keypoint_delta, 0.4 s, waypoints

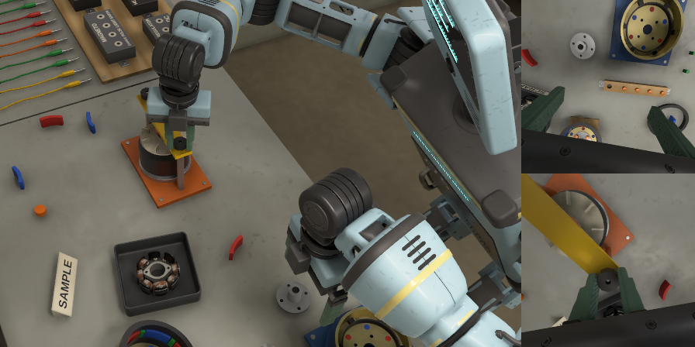R -78 874 800, 0 100 1, 100 0 -1, 25. L 147 811 467, -1 100 0, 41 1 -91, 110. Base. Camera 1029, 7 76 64, 100 -9 0

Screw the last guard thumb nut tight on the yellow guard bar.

R500500500527500510472500491 L500500500
